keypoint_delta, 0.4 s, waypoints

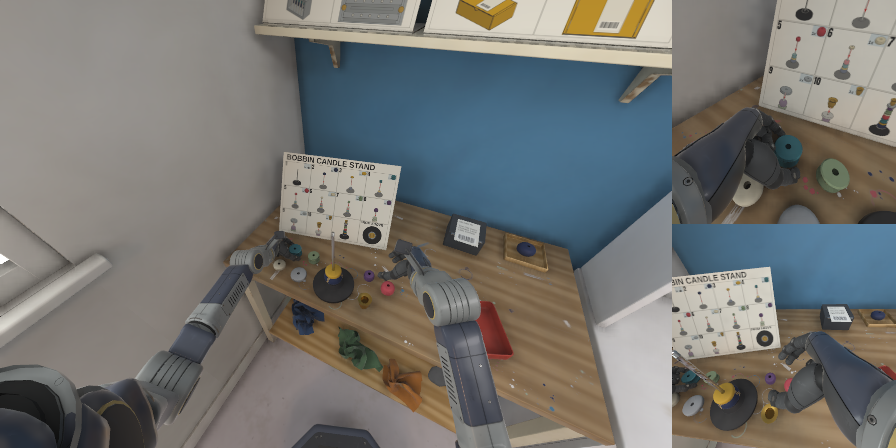R 134 513 371, -51 77 39, 60 0 80, 50, tips 15 14 124, 24 79 126, 7 79 125, -10 40 66, -21 39 59. L -149 687 563, 59 76 25, 39 0 -92, 35, tips 15 -12 124, 15 -81 126, 6 -43 72, -10 -40 63, -22 -40 56. Base. Camera 706, 0 70 71, 100 0 0

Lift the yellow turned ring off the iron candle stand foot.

R500500500503500504497500497i500500500m500500500r500500500l500500499 L490459490502501496499501504t500502500i500498500m500500501r500500502l500500502 B500500500
